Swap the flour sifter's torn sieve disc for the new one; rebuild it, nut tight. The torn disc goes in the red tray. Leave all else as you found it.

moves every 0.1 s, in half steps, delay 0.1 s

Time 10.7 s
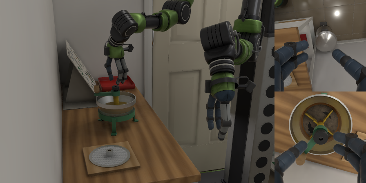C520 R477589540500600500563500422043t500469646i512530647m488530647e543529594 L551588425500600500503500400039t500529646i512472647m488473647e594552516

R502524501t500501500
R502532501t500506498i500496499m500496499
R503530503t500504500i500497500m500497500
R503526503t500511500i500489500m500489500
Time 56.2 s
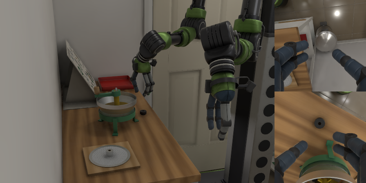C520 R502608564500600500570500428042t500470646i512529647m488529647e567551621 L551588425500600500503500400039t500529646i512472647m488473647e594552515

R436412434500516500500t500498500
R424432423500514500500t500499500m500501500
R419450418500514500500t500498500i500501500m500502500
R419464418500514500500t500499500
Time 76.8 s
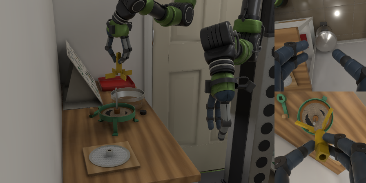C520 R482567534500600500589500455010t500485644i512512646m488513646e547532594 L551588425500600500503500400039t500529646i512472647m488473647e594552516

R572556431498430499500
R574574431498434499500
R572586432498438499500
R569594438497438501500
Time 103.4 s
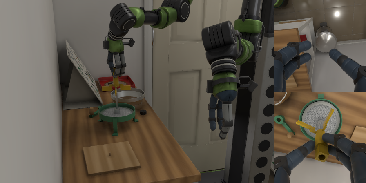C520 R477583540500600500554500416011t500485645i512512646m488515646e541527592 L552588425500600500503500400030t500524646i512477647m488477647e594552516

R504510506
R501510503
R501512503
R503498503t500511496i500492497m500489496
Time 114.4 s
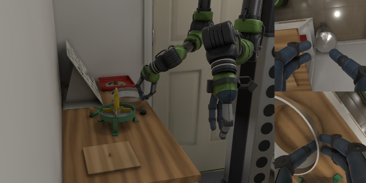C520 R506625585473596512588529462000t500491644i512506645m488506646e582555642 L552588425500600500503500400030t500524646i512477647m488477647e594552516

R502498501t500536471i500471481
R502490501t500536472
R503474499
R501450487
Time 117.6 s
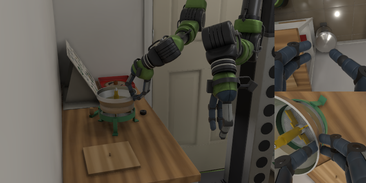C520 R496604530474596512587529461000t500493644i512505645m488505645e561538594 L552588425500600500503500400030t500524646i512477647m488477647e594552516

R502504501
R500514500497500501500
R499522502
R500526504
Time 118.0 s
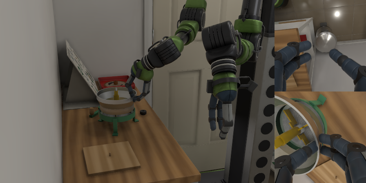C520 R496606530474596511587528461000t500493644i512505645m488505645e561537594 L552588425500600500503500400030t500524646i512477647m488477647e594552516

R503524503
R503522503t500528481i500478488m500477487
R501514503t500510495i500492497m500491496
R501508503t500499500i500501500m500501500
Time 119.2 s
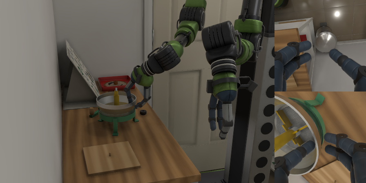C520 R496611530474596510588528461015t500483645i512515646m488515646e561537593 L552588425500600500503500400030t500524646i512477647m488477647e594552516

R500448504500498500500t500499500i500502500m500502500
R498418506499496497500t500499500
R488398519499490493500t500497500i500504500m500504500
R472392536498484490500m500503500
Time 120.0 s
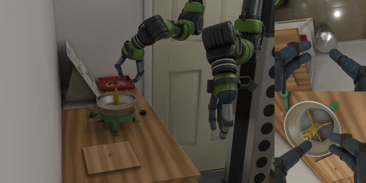C520 R487588540481598506594520473028t500477645i512522646m488522647e561543605 L552588425500600500503500400030t500524646i512477647m488477647e594552516

R414522603498480488500t500496500i500504500m500504500
R416536602499482491500
R418546598498482490500t500496500i500504500m500504500
R423556596498480488500
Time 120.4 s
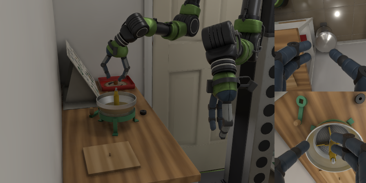C520 R473592558488599503598513485035t500473645i512526646m488526647e557546615 L552588425500600500503500400030t500524646i512477647m488477647e594552516

R426570588498480488500t500496500i500504500m500504500
R434584581498480488500
R445596568498480490500t500497500i500503500m500504500
R459602552498482490500i500502500
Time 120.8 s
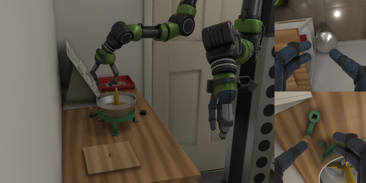C520 R461604572495600502600505497043t500469645i512530646m488529647e552547621 L552588425500600500503500400030t500524646i512477647m488477647e594552516

R475596535499486493500t500498500i500502500
R488578519500490496500
R496550509499494497500
hold
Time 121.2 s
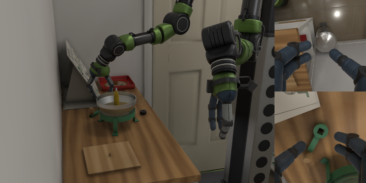C520 R456620578500600501600500505047t500467645i512531646m488532647e547545622 L552588425500600500503500400030t500524646i512477647m488477647e594552516

R501508503
hold
hold
hold
R501508503
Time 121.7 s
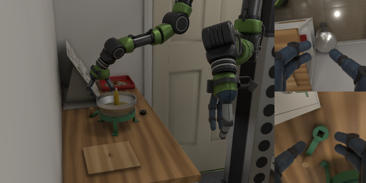C520 R456622578500600500600500506047t500467645i512532646m488532647e546544622 L552588425500600500503500400030t500524646i512477647m488477647e594552516

R503522503500498500500
R503540503
R503552503
R503550503t500505499i500496499m500496499
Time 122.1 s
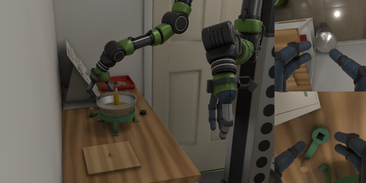C520 R456626578500600501600500507047t500467645i512532646m488532647e545544621 L552588425500600500503500400030t500524646i512477647m488477647e594552516

R503542503t500503500i500497500m500497500
R502530501t500504500i500496500m500495500
R502524501t500504501i500496501m500496501
R502514501499500502500i500496500m500495500
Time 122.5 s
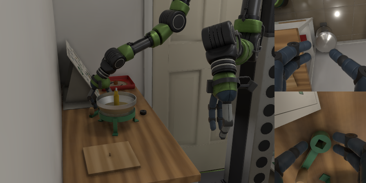C520 R457634578500600501600500507040t500471645i512528646m488528646e542542619 L552588425500600500503500400030t500524646i512477647m488477647e594552516

R501506503t500504500i500496500m500495500
R503500503499498502500t500505500i500495500m500495500
Rt500505500m500495500
Rt500502500i500496500m500495500
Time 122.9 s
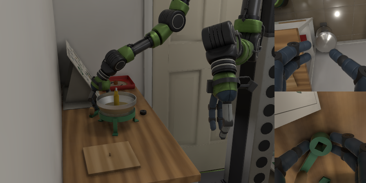C520 R457635578500600500600500507031t500475646i512523646m488523647e541541619 L552588425500600500503500400030t500524646i512477647m488477647e594552516

Rt500499500i500495500m500500499
Rt500505498i500497499m500496498
Rt500514496i500493498m500491497
Rt500520493i500489496m500487496
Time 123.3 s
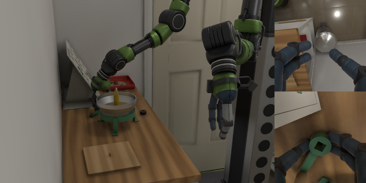C520 R457635578499600500600501508029t500476646i512521647m488522646e542541619 L552588425500600500503500400030t500524646i512477647m488477647e594552516

Rt500515495i500491497m500489497
R501488503i500490497
R501474503498504499500t500513496m500488497
R502446501498514499500
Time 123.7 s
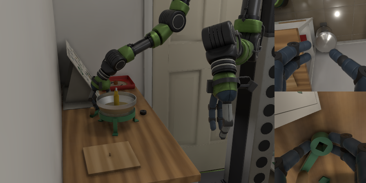C520 R457635578499600500600501508026t500478645i512522647m488522646e542541619 L552588425500600500503500400030t500524646i512477647m488477647e594552516

R505414498500528500500
R509388489500542500500
R515372480500554500500t500515495i500488496m500487496
R523370466500560500500t500516494i500487495m500485495
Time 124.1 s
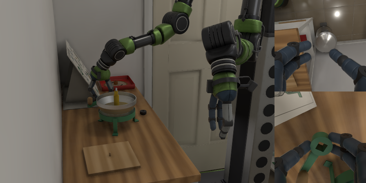C520 R457620577499600500600501491026t500478645i512522647m488522647e546544621 L552588425500600500503500400030t500524646i512477647m488477647e594552516

R529372451500560500500t500518493i500485495m500484495
R539384434501558498500
R547400418501556498500
R557418405503554499500
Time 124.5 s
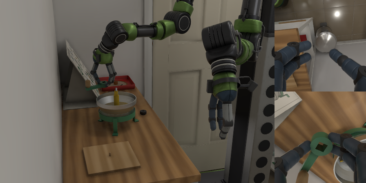C520 R462600568499600500591500458026t500478645i512521646m488522647e547543616 L552588425500600500503500400030t500524646i512477647m488477647e594552516

R563434392503556499500
R566452389501558498500
R563472392501560498500
R554494412500554500500
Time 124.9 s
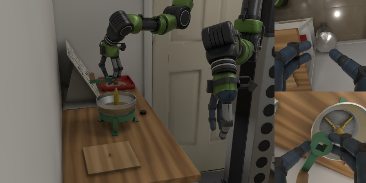C520 R472590550500600500572500431026t500478645i512521646m488522647e544536603 L552588425500600500503500400030t500524646i512477647m488477647e594552516

R537514442500542500500
R521522470500526500500
R510516491
R504506500
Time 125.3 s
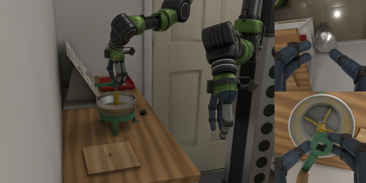C520 R477592539499600501554501416026t500478645i512521646m488522647e542527592 L552588425500600500503500400030t500524646i512477647m488477647e594552516

Rt500512496i500490497m500488497
hold
hold
hold
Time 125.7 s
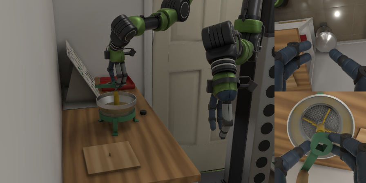C520 R478592539500600501553501415026t500478645i512521646m488522647e541526591 L552588425500600500503500400030t500524646i512477647m488477647e594552516

hold
R498502504494500504500
R497504503489500506500
R497508503489500506500
R498508504
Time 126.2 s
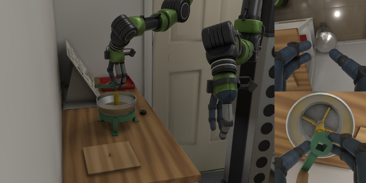C520 R477593539498600498553499415026t500478645i512521646m488522647e542528593 L552588425500600500503500400030t500524646i512477647m488477647e594552516

R501510503
R501510503
R502512501
R501512503
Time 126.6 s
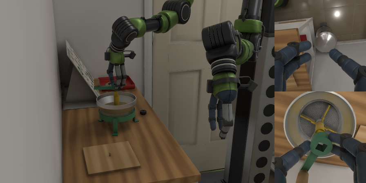C520 R477595539497600495553498415026t500478645i512521646m488522647e543529594 L552588425500600500503500400030t500524646i512477647m488477647e594552516

R503512503
R503510503
R503510503
R503498503t500514495i500488496m500487495
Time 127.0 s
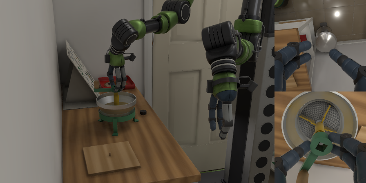C520 R477597539497600495553498416026t500478645i512521646m488522647e542529593 L552588425500600500503500400030t500524646i512477647m488477647e594552516

Rt500515495m500486495
hold
R501498503
hold
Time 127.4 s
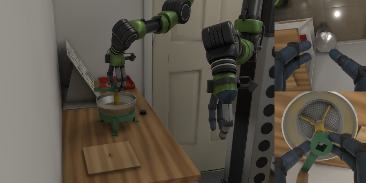C520 R477597539497600495553498416026t500478645i512521646m488522647e542529593 L552588425500600500503500400030t500524646i512477647m488477647e594552516

hold
Rt500513496i500489497m500488496
R503496503t500512496
R503494503
R502494505
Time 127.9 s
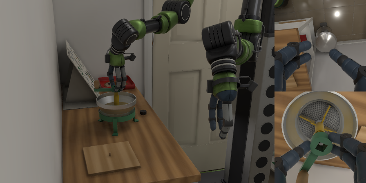C520 R477597539497600495553498416026t500478645i512521646m488522647e543529594 L552588425500600500503500400030t500524646i512477647m488477647e594552516

R504498506
R504504506
R504508506
R503508503
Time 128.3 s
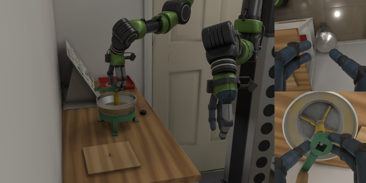C520 R477597540497600495553498416026t500478645i512521646m488522647e543529594 L552588425500600500503500400030t500524646i512477647m488477647e594552516

R501508503
R501506503
hold
hold
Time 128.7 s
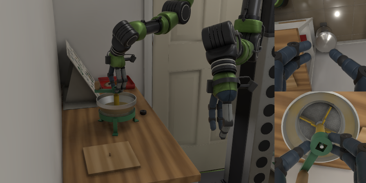C520 R477598540497600495553498415026t500478645i512521646m488522647e543529594 L552588425500600500503500400030t500524646i512477647m488477647e594552516

hold
R501504503
R501508503
R501512503
R501512503t500509497i500492497m500491497
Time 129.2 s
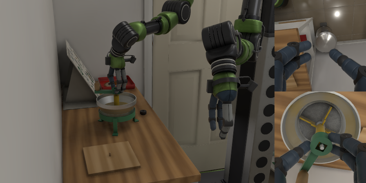C520 R477599540497600495553498416026t500478645i512521646m488522647e543529594 L552588425500600500503500400030t500524646i512477647m488477647e594552516

R503510503t500503499i500497499m500497499
R503506503499498502500t500499500i500501500m500501500
Rt500498500i500502500m500502500
Rt500497500i500503500m500503500
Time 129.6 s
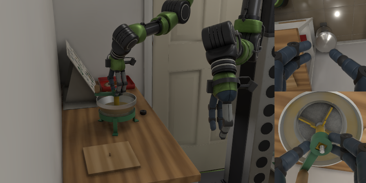C520 R477602540497600495554498416028t500476645i512522646m488522647e542529594 L552588425500600500503500400030t500524646i512477647m488477647e594552516

Rt500496500i500504500m500504500
Rt500494500i500507500m500507500
Rm500505500
hold
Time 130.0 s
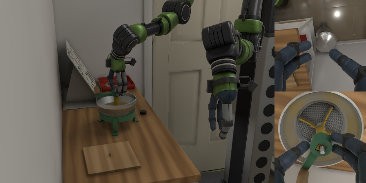C520 R477602540496600495554498416037t500472645i512526646m488527647e543529594 L552588425500600500503500400030t500524646i512477647m488477647e594552516

R501488503
R501472503
R503444503500498500500
R506414507501496498500
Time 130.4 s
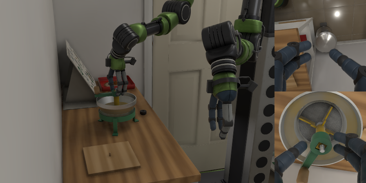C520 R477600540496600495554498416044t500469645i512530646m488530647e543529594 L552588425500600500503500400030t500524646i512477647m488477647e594552516

R523408523501490498500
R548428551503484499500
R574474577505482498500
R587520588505482498500
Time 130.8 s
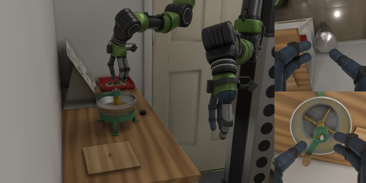C520 R480587542497600495558498419044t500469645i512530646m488530647e547534598 L552588425500600500503500400030t500524646i512477647m488477647e594552516

R587556588503484497500
R582580584503484497500
R573596574503484497500
R562608563503486499500
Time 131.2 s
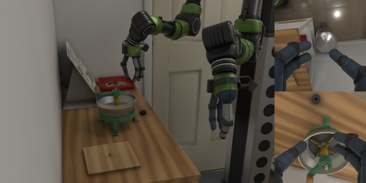C520 R494593556498600497566499425044t500469645i512530646m488530647e560547613 L552588425500600500503500400030t500524646i512477647m488477647e594552516

R548618551503486499500
R537622537503486499500
R524610525503488499500
R514586514
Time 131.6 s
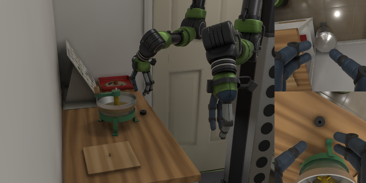C520 R503612565499600499572500431044t500469645i512530646m488530647e568552623 L552588425500600500503500400030t500524646i512477647m488477647e594552516

R508554508500494500500
R503526503
hold
hold
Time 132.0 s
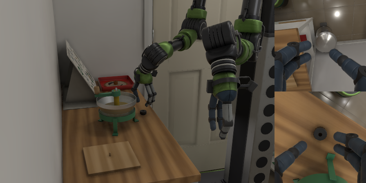C520 R505624567500600500575500434044t500469645i512530646m488530647e569552624 L552588425500600500503500400030t500524646i512477647m488477647e594552516

hold
R501516503
R503534503m500499499
R503548503t500503500i500497500m500496499
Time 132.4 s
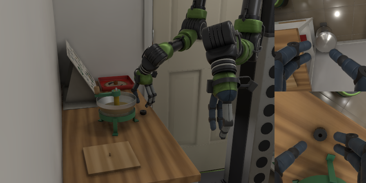C520 R505626567500600500575500434044t500469645i512530646m488530647e569552624 L552588425500600500503500400030t500524646i512477647m488477647e594552516

R503548503m500496500
R501542503t500504500i500495500m500496500
R501534503t500504500i500496500m500496500
R501520503t500504500i500496500m500495500
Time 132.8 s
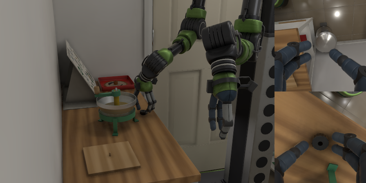C520 R505634567500600500575500434037t500472645i512527646m488526646e568551622 L552588425500600500503500400030t500524646i512477647m488477647e594552516

Rt500504500i500496500
Rt500504500i500496500m500496500
R502500501500498500500t500504500i500496500m500496500
Rt500504500i500496500m500496500
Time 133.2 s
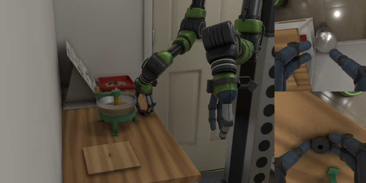C520 R505636567500600500575500434027t500477645i512522646m488521646e567551621 L552588425500600500503500400030t500524646i512477647m488477647e594552516

Rt500504500i500496500m500496500
R501498503t500499500i500496500m500501500
Ri500496500m500501500
Rt500501500i500501500m500499500
